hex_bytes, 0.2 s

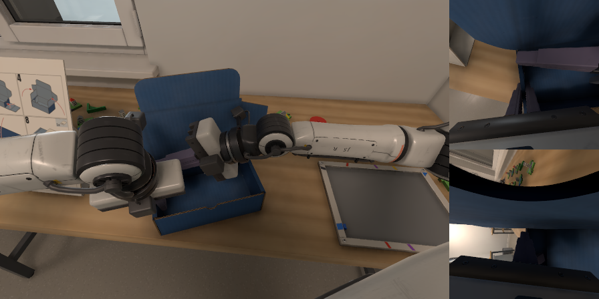R -148 358 299, -91 41 6, 41 91 -2, 0. L -143 409 238, -9 95 31, 97 1 26, 9. Base. Camera 443, 0 71 70, 100 0 0

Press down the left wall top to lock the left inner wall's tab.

7FB6B3726800800800F6E8017FD7EC80D8087FDB92800800800
